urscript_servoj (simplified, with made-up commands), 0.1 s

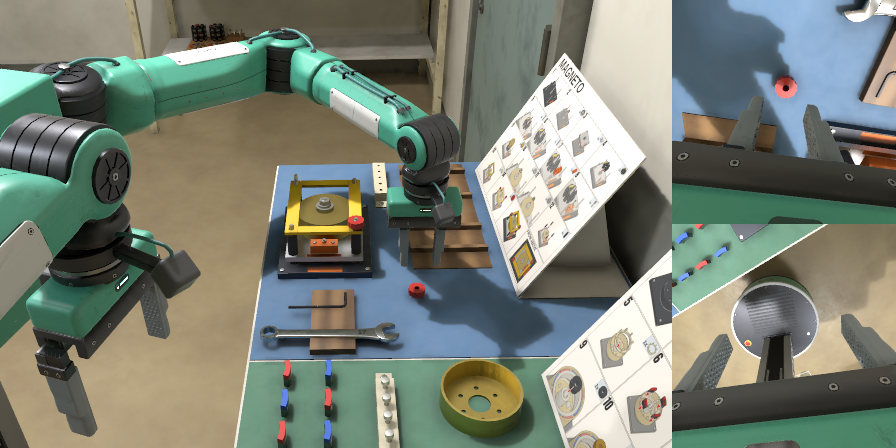R joints 109 40 -81 126 -66 99 -92, 404 -130 284, 0 0 -100, 0 -100 0, 110. L joints 78 64 -82 101 85 -88 -35, 570 394 65, -1 -1 -100, -95 -31 1, 41. Torso joints 582. Base. Camera 730 -471 731, -27 78 -57, 95 31 -2
right: servoj([1.8961, 0.7058, -1.4076, 2.1924, -1.1485, 1.7218, -1.6021])
right: rq_move(0)
left: servoj([1.3668, 1.1164, -1.4370, 1.7661, 1.4782, -1.5379, -0.6094])
left: rq_move(160)
set_torso([0.582])
set_base([0.000, 0.000, 0.0000])

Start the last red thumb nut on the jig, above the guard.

left: servoj([1.3580, 1.1162, -1.4389, 1.7669, 1.4716, -1.5256, -0.6080])
set_base([0.000, 0.000, -0.0002])
